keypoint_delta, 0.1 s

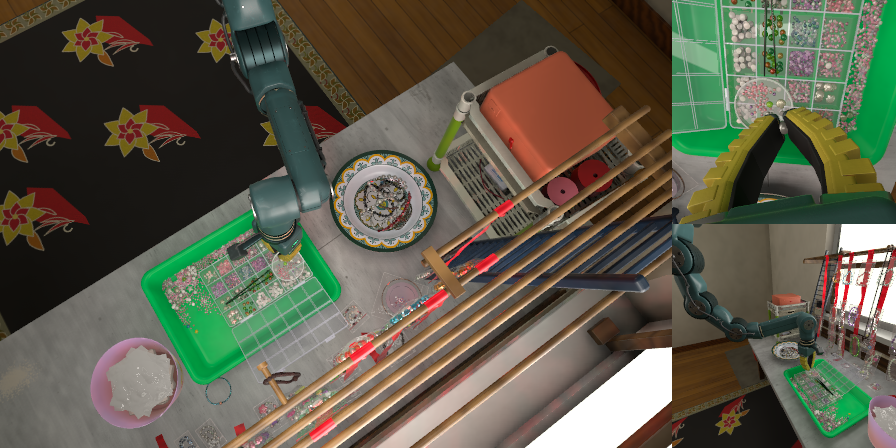R -94 976 233, -3 100 -9, -79 3 62, 3. Base. Camera 1048, 2 96 28, 100 -2 0

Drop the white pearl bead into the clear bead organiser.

R458503494502498489490498487 B500500500
